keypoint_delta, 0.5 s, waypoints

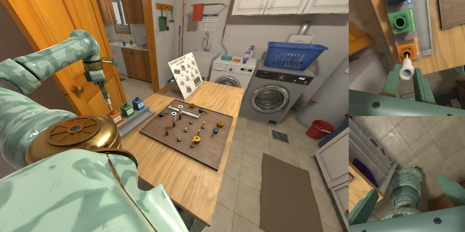R 355 230 23, 0 100 0, 57 0 -82, 110. L -333 276 501, -1 100 -1, 51 0 -86, 25. Base. Head 55 39. Camera 490, 0 63 78, 100 0 0

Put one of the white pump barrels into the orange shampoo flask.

R500500500 L500551499497500504502500496 B500500500
